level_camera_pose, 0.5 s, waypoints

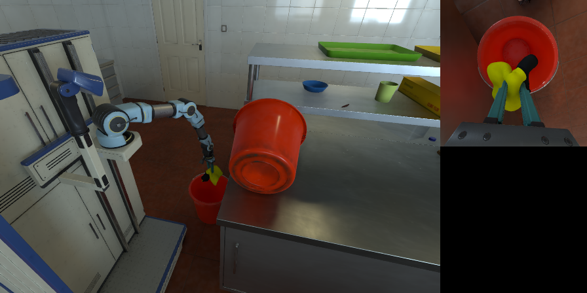R -60 1062 1241, 9 99 8, -76 2 65, 23. Camera 1570, 1 56 83, 100 -1 0
R485765560509599508424502565023

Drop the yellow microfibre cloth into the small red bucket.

R484781561510599509425501566014
